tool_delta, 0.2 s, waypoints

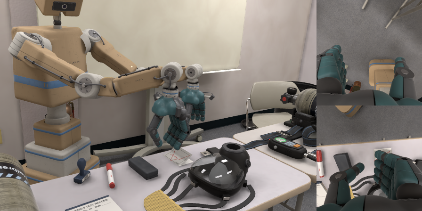R 46 468 1071, -4 100 0, 89 4 45, 30, tips 0 -29 180, 43 27 184, 14 27 184, -14 27 184, -43 27 184. L 190 539 1493, 0 100 0, -38 0 -93, 156, tips 0 97 180, 43 -93 183, 14 -93 183, -14 -93 183, -43 -93 183. Camera 1295, 1 29 96, 100 -4 0

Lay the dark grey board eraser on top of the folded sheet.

R500499485500500500501t500500500i500500500m500500500r500500500l500500500 L500500485500500500500
